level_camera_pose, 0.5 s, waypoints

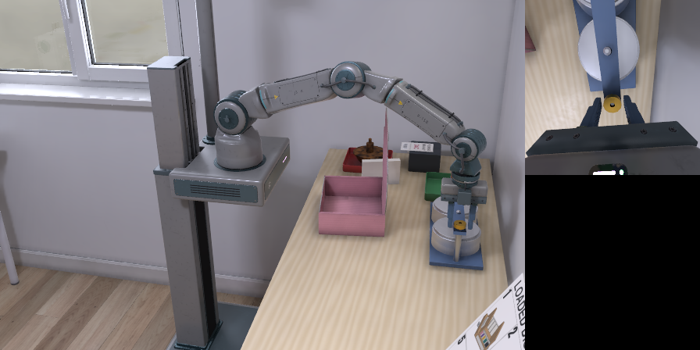R 488 825 1380, 0 100 -1, 97 0 -25, 40. Base. Camera 958, -2 43 90, 100 5 0
R622706595500600499597500475040 B500500500

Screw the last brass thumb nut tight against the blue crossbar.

R622706595500600499556501583040
